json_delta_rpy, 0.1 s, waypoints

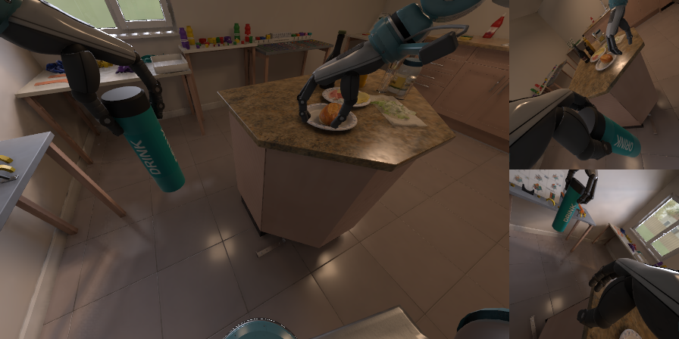R 470 -240 1091, 0 0 -100, 71 71 0, 46, tips 15 17 124, 24 77 125, 7 77 125. L 469 100 1141, 0 0 -100, -71 71 0, 48, tips 15 -14 124, 24 -76 126, 6 -77 126. Base. Head -14 46. Camera 183 -20 1276, 67 -17 -72, -25 -97 0

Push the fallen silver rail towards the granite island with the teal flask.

{"right": {"position": {"x": -0.1, "y": 0.1, "z": -0.9}, "rotation": {"roll": -0.3, "pitch": -0.2, "yaw": 0.3}, "thumb": {"thumb_x": 0.2, "thumb_y": 0.4, "thumb_z": 0.3}, "index": {"index_x": 0.0, "index_y": 0.1, "index_z": 0.0}, "middle": {"middle_x": 0.2, "middle_y": -0.3, "middle_z": 0.1}}, "left": {"position": {"x": 0.4, "y": 0.1, "z": 1.2}, "rotation": {"roll": -0.5, "pitch": 0.5, "yaw": -0.5}, "grip": 0.34, "thumb": {"thumb_x": 3.5, "thumb_y": -37.0, "thumb_z": -10.1}, "index": {"index_x": -2.2, "index_y": 19.5, "index_z": -4.5}, "middle": {"middle_x": -0.9, "middle_y": 18.6, "middle_z": -5.8}}, "base": {"forward": 0.2, "left": 0.1, "turn_left": 0.0}, "head": {"pan": -0.1, "tilt": 0.0}}
